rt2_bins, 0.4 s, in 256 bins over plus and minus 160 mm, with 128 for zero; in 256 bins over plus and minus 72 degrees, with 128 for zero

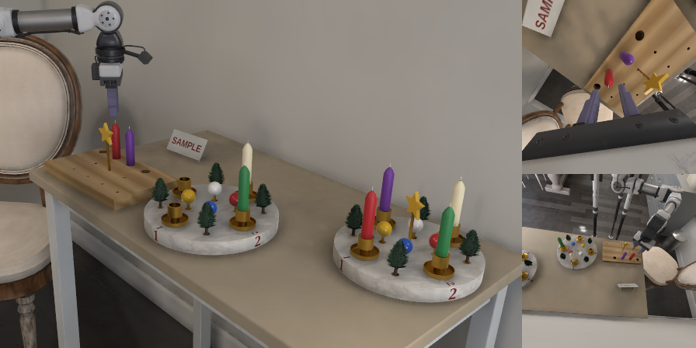R 707 78 153, 1 -1 -100, -70 -71 0, 34. Base. Camera -251 -1058 575, 76 54 -37, 59 -80 5

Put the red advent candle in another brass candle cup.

0 129 128 94 128 128 128 176 128 128 128
